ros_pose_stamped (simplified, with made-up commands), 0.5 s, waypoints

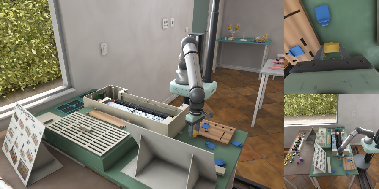R 589 309 42, 0 0 -100, 97 -23 0, 48. Base. Camera 1524 642 688, -74 -54 -40, -58 82 -2
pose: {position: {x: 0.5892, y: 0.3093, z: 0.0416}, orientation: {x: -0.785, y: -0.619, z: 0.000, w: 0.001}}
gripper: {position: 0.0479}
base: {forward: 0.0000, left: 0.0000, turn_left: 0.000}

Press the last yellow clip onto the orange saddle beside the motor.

pose: {position: {x: 0.5883, y: 0.2896, z: 0.1503}, orientation: {x: -0.774, y: -0.633, z: -0.002, w: 0.000}}
gripper: {position: 0.0379}
base: {forward: 0.0000, left: 0.0003, turn_left: 0.000}
